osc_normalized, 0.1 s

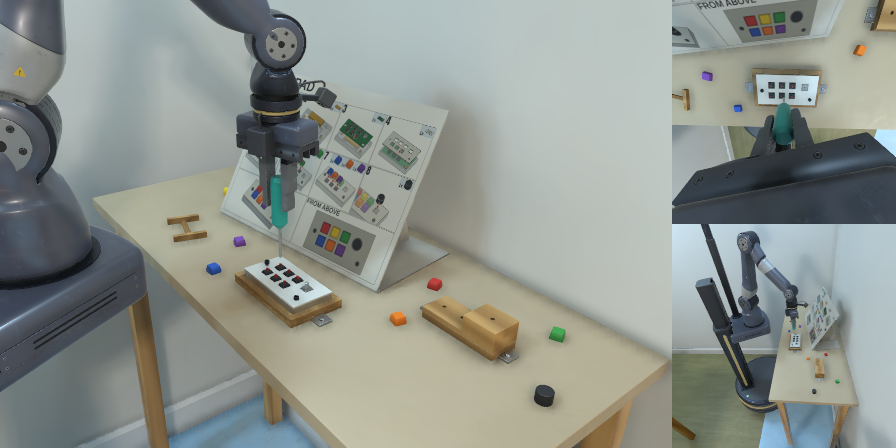R 300 -232 960, 0 0 -100, -12 -99 0, 24. Camera -389 -670 1308, 81 40 -43, 45 -89 1

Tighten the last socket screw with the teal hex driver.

[0.013, 0.018, 0.007, -0.004, 0.003, 0.262, 0.99]
